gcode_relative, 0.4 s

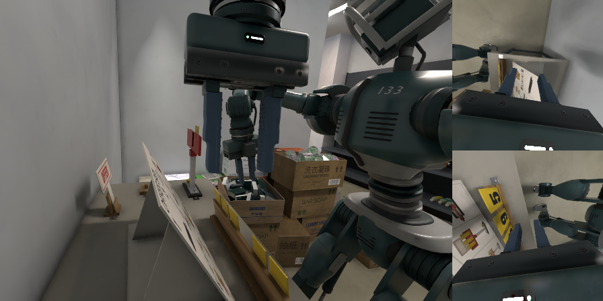R 383 -103 176, -20 -3 -98, -97 -16 20, 26. L 520 266 327, 0 11 -99, 100 4 0, 44. Base. Camera 578 460 377, -21 -96 -20, -98 20 7

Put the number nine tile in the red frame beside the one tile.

T1 G91 G1 X-3.2 Y6.7 Z-11.8 A-0.1 B0.3 C0.1 S25.9
